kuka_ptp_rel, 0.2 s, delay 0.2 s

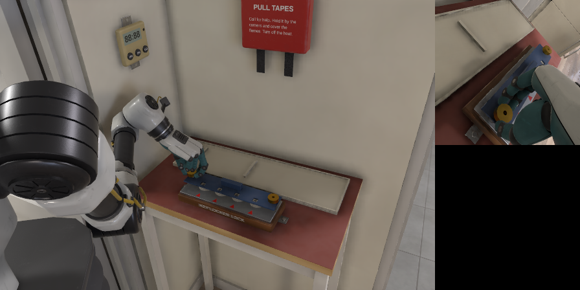R joints 30 -3 70 -39 -110 101, 480 -314 932, 1 0 -100, -34 -94 0, 19, tips 13 28 124, 24 63 125, 6 63 125, -10 43 56, -22 41 51. Torso joints 452. Base. Camera -312 -335 1525, 84 -6 -54, -11 -99 -6

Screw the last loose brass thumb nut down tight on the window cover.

PTP_REL {A1 -2.07, A2 -0.26, A3 3.19, A4 -1.12, A5 2.84, A6 -5.75}
GRIP(5.9)
SET_thumb({thumb_x -2.5, thumb_y -13.4, thumb_z 3.6})
SET_index({index_x 1.2, index_y 6.2, index_z 1.5})
SET_middle({middle_x 0.0, middle_y 6.3, middle_z 2.1})
